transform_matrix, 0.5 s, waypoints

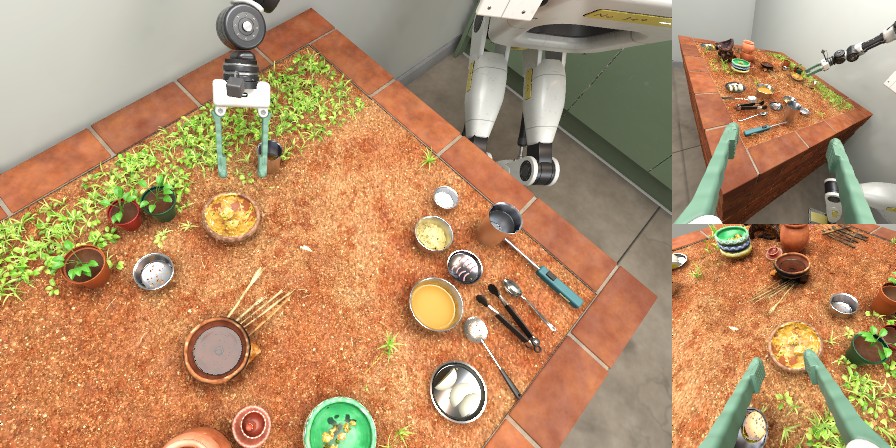R 487 -764 98, 69 4 -72, 17 -98 11, 57. L 586 122 245, 4 -93 -37, -98 -10 15, 124. Camera 941 -657 811, -44 10 -89, -2 99 12
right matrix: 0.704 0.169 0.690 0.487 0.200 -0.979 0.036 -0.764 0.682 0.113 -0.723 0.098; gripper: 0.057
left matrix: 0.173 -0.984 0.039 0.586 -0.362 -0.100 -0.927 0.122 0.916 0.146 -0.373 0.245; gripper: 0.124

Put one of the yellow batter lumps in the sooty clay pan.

right matrix: 0.695 0.321 0.644 0.539 0.332 -0.937 0.108 -0.793 0.638 0.139 -0.758 0.092; gripper: 0.054
left matrix: 0.173 -0.984 0.037 0.586 -0.362 -0.099 -0.927 0.122 0.916 0.147 -0.373 0.245
